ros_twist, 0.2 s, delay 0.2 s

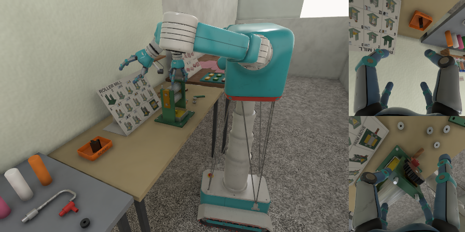R 402 -98 236, 1 1 -100, -97 26 -1, 83, tips 0 -49 123, 83 0 119, 0 48 123, -75 0 122. L 546 237 381, 77 10 -63, -53 66 -54, 96, tips 0 55 123, 55 0 123, 0 -55 123, -55 0 123. Base. Camera 152 1015 619, 22 -84 -49, -97 -22 -6

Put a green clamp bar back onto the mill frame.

right_twist: {linear: {x: 0.000, y: 0.000, z: 0.000}, angular: {x: 0.00, y: 0.00, z: 0.00}}
right_gripper: {position: 0.069}
right_thumb: {thumb_x: 0.000, thumb_y: -0.019, thumb_z: 0.003}
right_index: {index_x: 0.000, index_y: 0.000, index_z: 0.000}
right_middle: {middle_x: 0.000, middle_y: 0.033, middle_z: 0.005}
right_ring: {ring_x: 0.000, ring_y: 0.000, ring_z: 0.000}
left_twist: {linear: {x: 0.000, y: 0.000, z: 0.000}, angular: {x: 0.00, y: 0.00, z: 0.00}}
left_gripper: {position: 0.097}
left_thumb: {thumb_x: 0.000, thumb_y: 0.000, thumb_z: 0.000}
left_index: {index_x: 0.000, index_y: 0.000, index_z: 0.000}
left_middle: {middle_x: 0.000, middle_y: 0.000, middle_z: 0.000}
left_ring: {ring_x: 0.000, ring_y: 0.000, ring_z: 0.000}
cmd_vel: {linear: {x: 0.000, y: 0.000}, angular: {z: 0.00}}
